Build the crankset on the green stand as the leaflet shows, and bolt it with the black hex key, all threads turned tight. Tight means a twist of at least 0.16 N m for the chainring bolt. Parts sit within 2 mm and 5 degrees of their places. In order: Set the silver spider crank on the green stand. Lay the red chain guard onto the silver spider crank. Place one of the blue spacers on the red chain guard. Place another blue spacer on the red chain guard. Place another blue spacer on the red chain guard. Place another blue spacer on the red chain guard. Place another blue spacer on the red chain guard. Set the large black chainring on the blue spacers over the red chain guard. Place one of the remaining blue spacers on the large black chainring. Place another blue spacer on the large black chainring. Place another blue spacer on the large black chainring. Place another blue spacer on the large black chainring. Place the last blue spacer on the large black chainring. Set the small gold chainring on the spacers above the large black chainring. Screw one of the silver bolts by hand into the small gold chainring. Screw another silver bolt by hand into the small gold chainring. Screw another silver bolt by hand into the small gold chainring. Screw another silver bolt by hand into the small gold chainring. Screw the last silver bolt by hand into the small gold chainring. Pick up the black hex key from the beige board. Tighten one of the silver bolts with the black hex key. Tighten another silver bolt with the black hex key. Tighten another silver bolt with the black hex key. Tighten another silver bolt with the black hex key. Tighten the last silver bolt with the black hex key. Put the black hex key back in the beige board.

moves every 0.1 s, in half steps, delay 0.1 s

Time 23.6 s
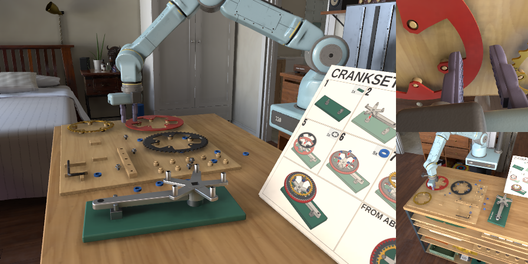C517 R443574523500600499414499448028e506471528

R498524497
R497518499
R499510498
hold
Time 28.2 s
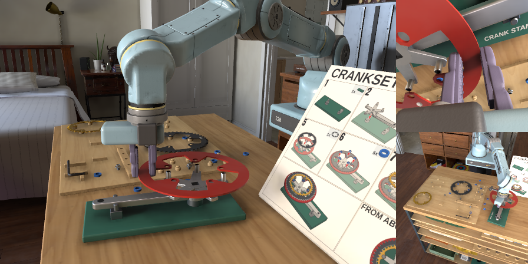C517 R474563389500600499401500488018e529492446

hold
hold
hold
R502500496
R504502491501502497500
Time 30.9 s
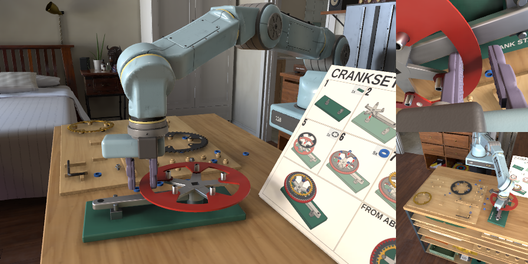C517 R475568388501600499401501489026e529496445

R503490501500500500495
R503472501
R502458503
R512462519500504500500
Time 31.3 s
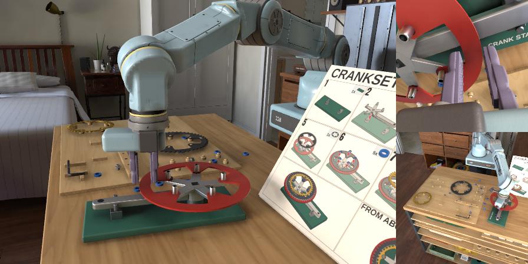C517 R475562388501600499401501489021e530492446

R521478539500508500500
R529490555500508500500
R535502565500510500500
R540510569501512502500
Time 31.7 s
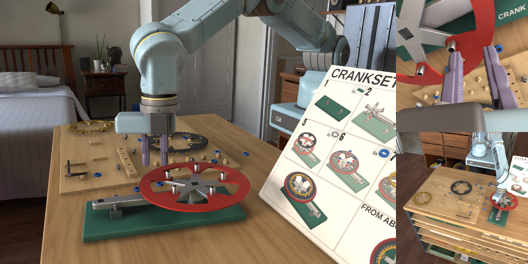C517 R481560399501600499400501495021e532474452

R546514582501514502500
R549518592500514500500
R547524588500514500500
R544530576502512499500
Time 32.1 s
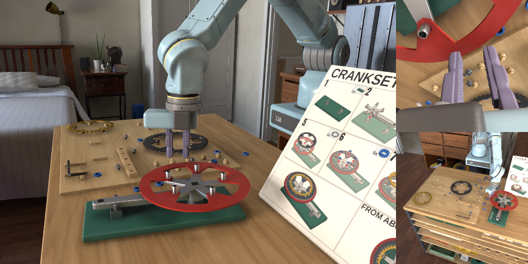C517 R491564417500600499400500506021e536459460

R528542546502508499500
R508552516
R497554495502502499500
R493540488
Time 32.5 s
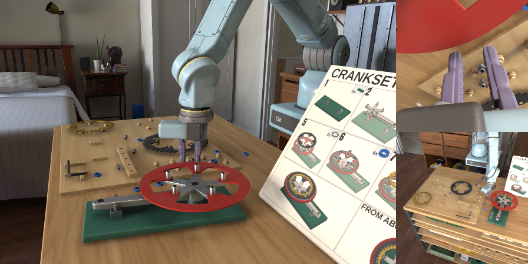C517 R495574423500600500401500510021e534461459

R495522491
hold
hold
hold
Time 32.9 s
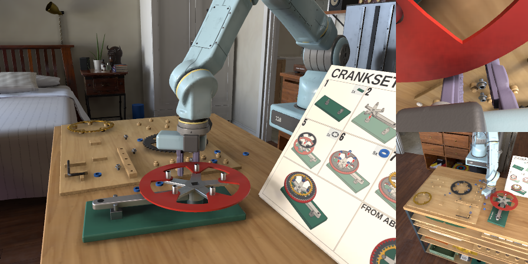C517 R494577422500600500401500510021e533464458

hold
R500486500
R502472499
R510456496498504501500
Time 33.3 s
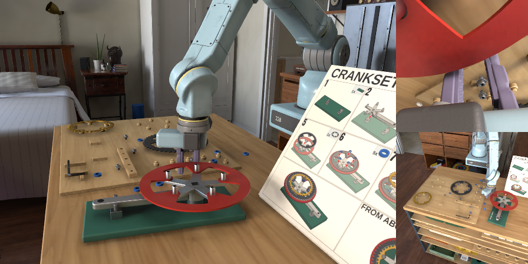C517 R494574422500600500401500510021e534462459

R519446493500510500500
R533452489500520500500
R544470484500526500500e546470483
R538494486500522500500
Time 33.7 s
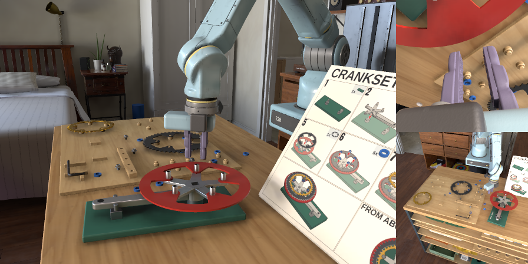C517 R501565419500600499403500524021e542454458

R529508489500516500500
R514510496
R506504499
hold
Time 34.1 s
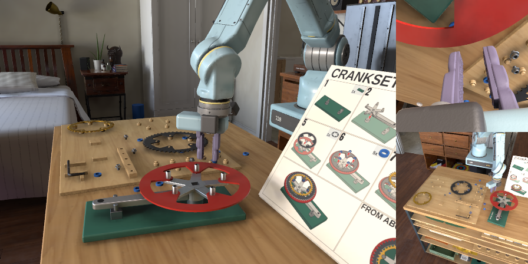C517 R505566418500600499405500530021e545454456

hold
hold
R500486500
R502476499
R514482496
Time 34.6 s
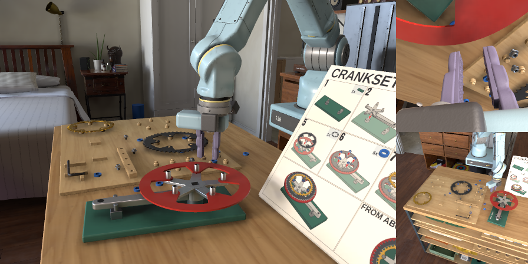C517 R505563418500600499405500530021e546453457

R524500493
R523514491
R517520494
R510516496
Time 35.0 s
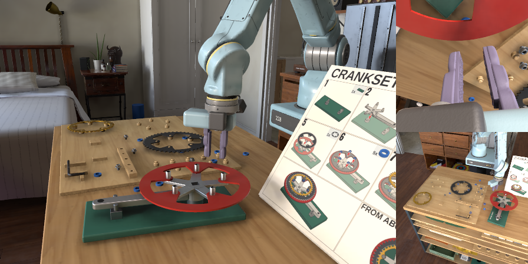C517 R509565416500600499405500530021e548453455

hold
hold
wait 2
R498526501
R498550501
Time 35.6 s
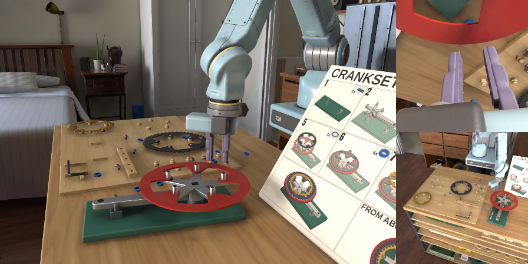C517 R509567416499600499405500530021e547454454

R498560501
R498550501500502500500
R498542501
R497532499
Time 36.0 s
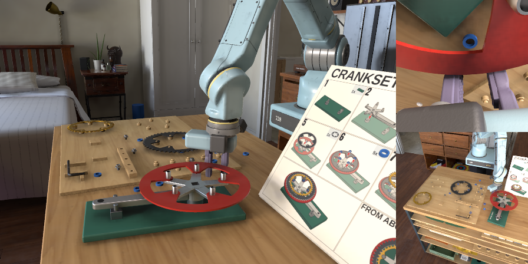C517 R509578416500600500405500531021e543462451

R500516500
R500504500
hold
R500500500500500500490
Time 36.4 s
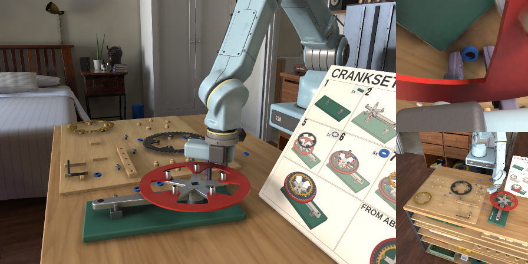C517 R509581416500600500405500531021e542463450

hold
hold
hold
R500500500500500500494
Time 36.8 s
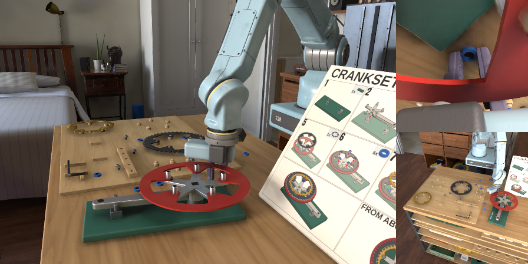C517 R509581416500600500405500531015e542463450

hold
hold
hold
R500480500
R500458500
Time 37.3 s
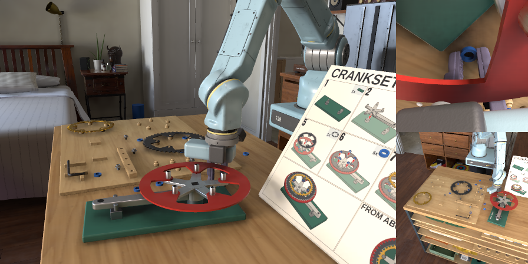C517 R509580416500600500405500531015e543462450

R500448500
R500452500
R500452500
R500452500
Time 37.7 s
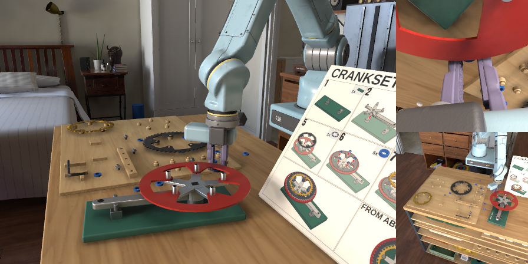C517 R509569416500600499405500531015e546455454

R500452500
R497454495500496500500
R485462476500474500500
R469472453500446500500
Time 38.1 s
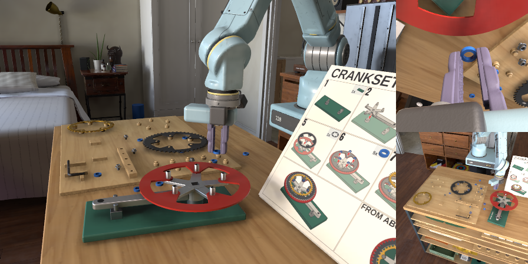C517 R508559414500600499403500523015e548451457

R453486428502422499500
R445496414500406500500
R446502411500402500500e455580473
R449502421498412501500e463582471
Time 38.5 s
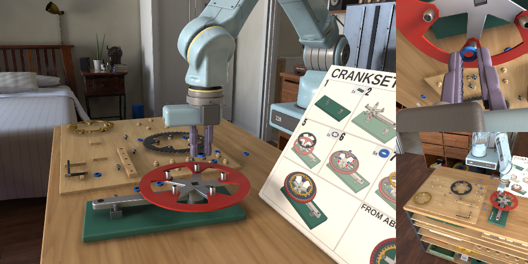C517 R496557397501600500409501459015e538464453

R457504430497422499500e471582471
R461510440499432498500e476586472
R471518457500450500500
R481520469498466501500
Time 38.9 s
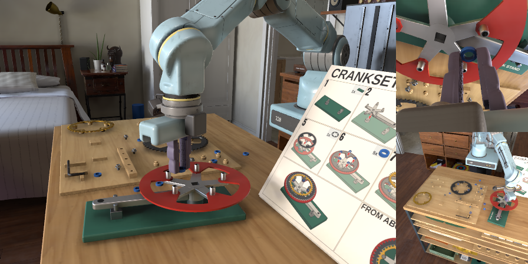C517 R488560384501600500442501419015e533482447

R491512485498482501500
hold
hold
hold
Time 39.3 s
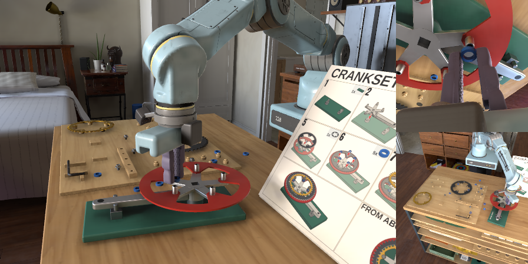C517 R487561383501600499446500416015e532485446

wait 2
R499500498
R499504498
R499510498
R501512497
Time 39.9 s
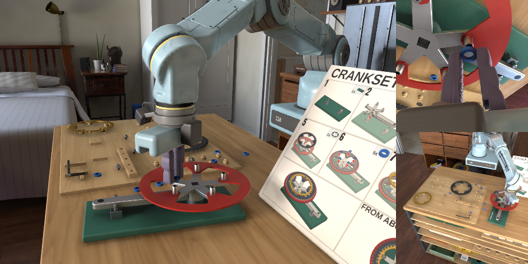C517 R487561382501600500446500416015e532486445

R501508497
R499506498
R500508500
R500514500
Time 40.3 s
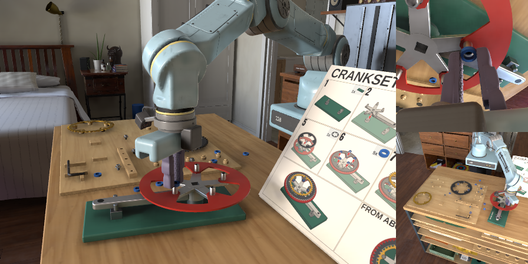C517 R487563382501600499446500416015e532488445

R500518500
R500518500
hold
hold
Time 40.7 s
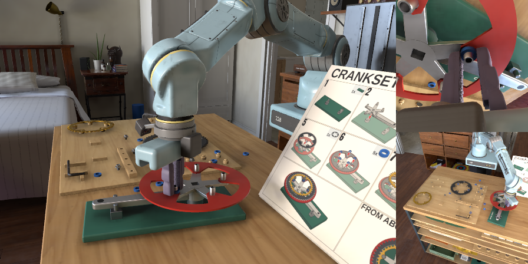C517 R487566382501600500446500416015e532489445

hold
R500500500500500500510
R500500500500500500507
hold
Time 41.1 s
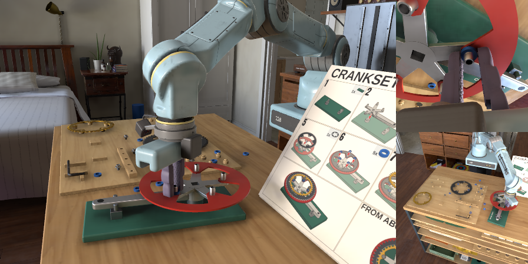C517 R487566382501600500446500416025e532489445

hold
hold
R501496502
R502490503
R501480502
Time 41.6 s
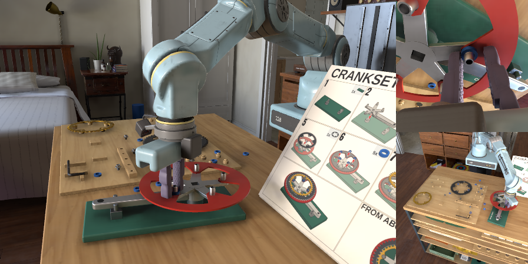C517 R487566382501600500446500416022e532488445

R498472504500504500500
R487474520500520500500
R472480538500540500500
R457492559500560500500
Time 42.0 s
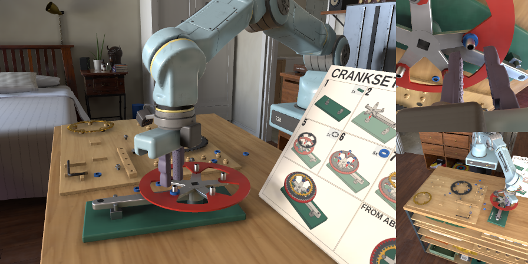C517 R485561385501600499437500422022e531483448

R448500572500576500500
R445508578500582500500
R447518577500580500500
R455532565500568500500
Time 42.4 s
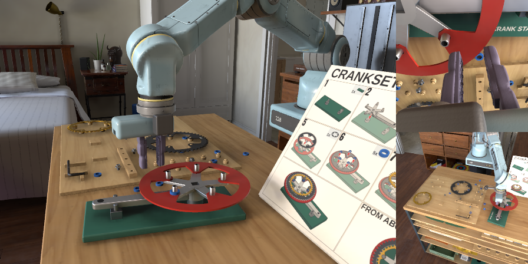C517 R474561401500600499406500467022e527478455

R464542553500554500500
R478550532502534499500
R485552521502520499500
R494544509500510500500
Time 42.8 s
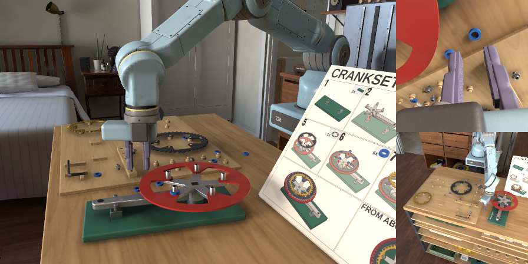C517 R468571411501600500400501502022e523483457

R498534504
R500520500
hold
hold
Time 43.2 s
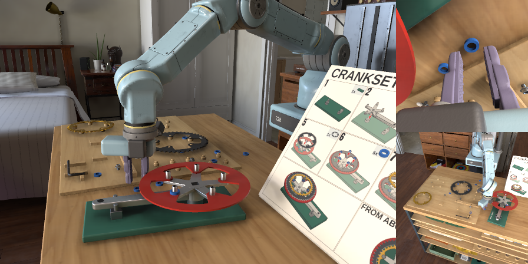C517 R467577412500600499400500505022e522485457

R500500500
hold
hold
R497516499
R496530498500500500490
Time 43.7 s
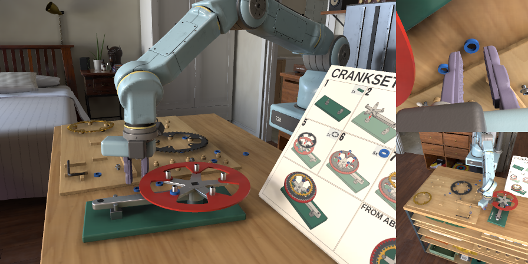C517 R467578412500600499400500505022e522487457

R497524499
hold
hold
R499500498500500500493
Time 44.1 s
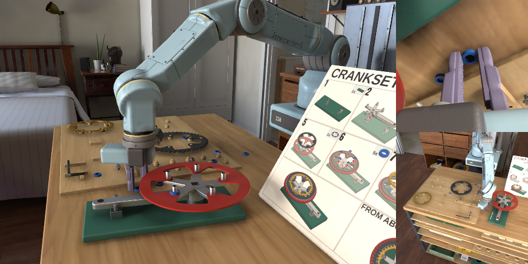C517 R467581412500600499400500505016e521489456

hold
hold
hold
R500486500
R500472500
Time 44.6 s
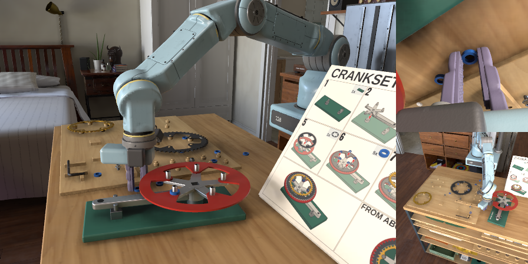C517 R467581411501600499400501505015e521488456

R500464500
R500466500
R505456497500496500500
R515448491500492500500
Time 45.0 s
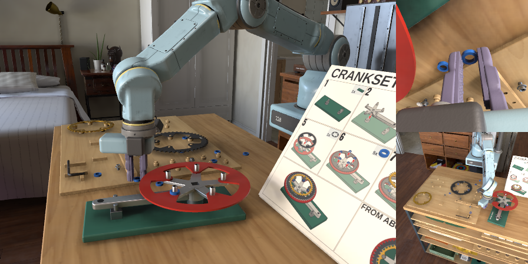C517 R467573411500600499400500505015e522483457

R534442472500480500500
R554450455500468500500
R570462443500458500500
R575476439500456500500
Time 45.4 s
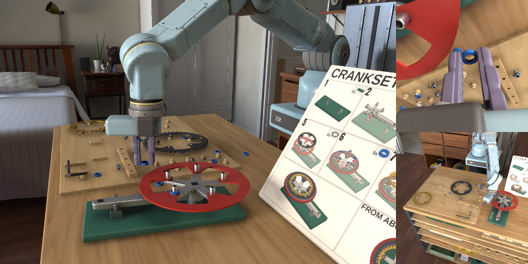C517 R477561402500600499402500482015e529474455

R575486439500456500500
R572490442500456500500
R570492445500458500500
R561494451500464500500
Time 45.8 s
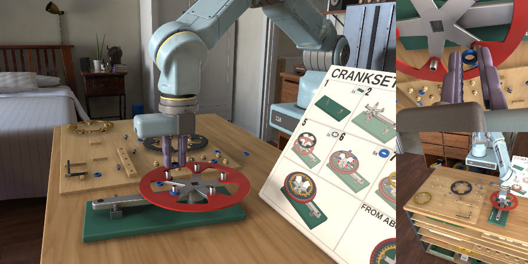C517 R491559391500600499411500455015e536472450

R554498458500470500500
R545502466500476500500
R533510473500480500500
R522516482500486500500
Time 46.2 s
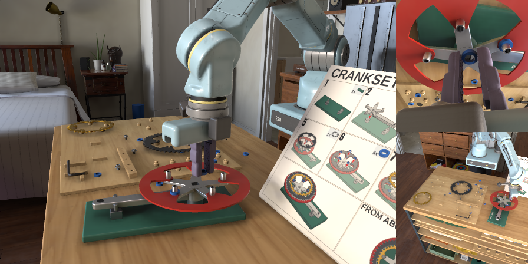C517 R502559382500600499423500436015e540473445

R511512491
R503504498500498500500
R500500500
hold
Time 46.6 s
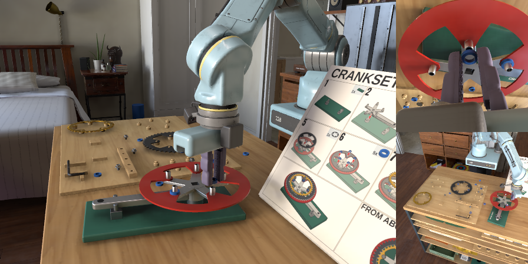C517 R504561381501600500426500433015e540474444

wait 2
R500506500
R501512497
R501516497
R500516500
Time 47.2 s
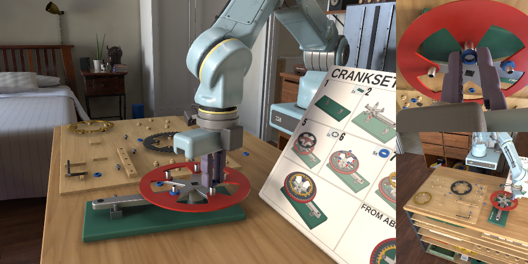C517 R504562380501600500426500433015e540476444

R501518502
R500520500
R500514500
hold
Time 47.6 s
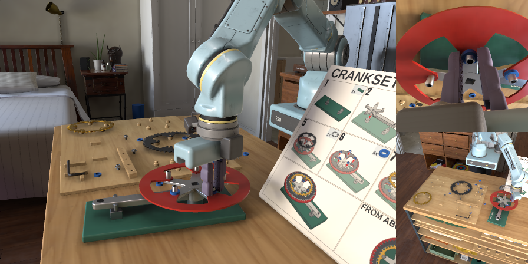C517 R504566380501600500426500433015e540478443

hold
R500500500500500500510
R500500500500500500506
hold
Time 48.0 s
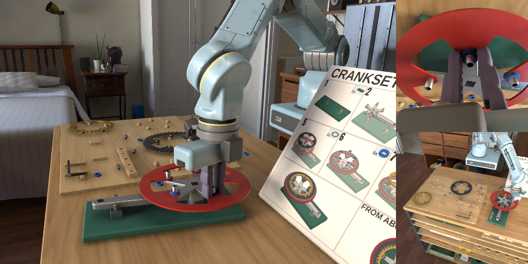C517 R504566381501600500426500433018e540477443

hold
hold
R500496500
R503492501
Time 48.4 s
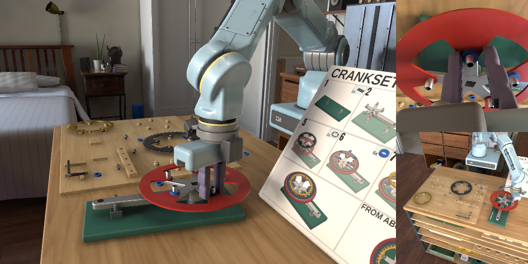C517 R504566380501600500426500433022e540477443

R503484501
R501474502
R502466518500508500500
R504466540500518500500
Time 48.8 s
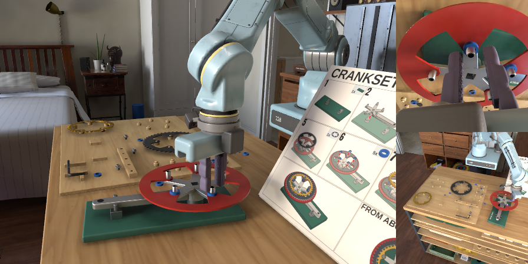C517 R505561382500600500424500435022e541473445

R505478570500530500500
R507498595500540500500
R508512608499546498500
R510516609499548498500e511444540
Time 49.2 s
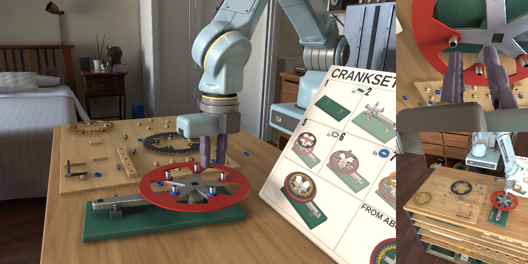C517 R506560400500600499409500458022e541459455

R509518610502548499500
R510518609502546499500
R509520610500546500500
R509520610500548500500
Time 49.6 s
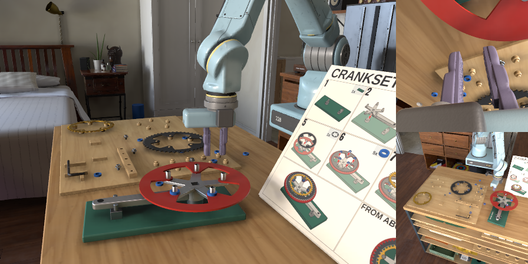C517 R509564424500600499400500492022e543449463

R509518607502548499500
R508518605502546499500
R509520598500542500500
R509520591501538502500
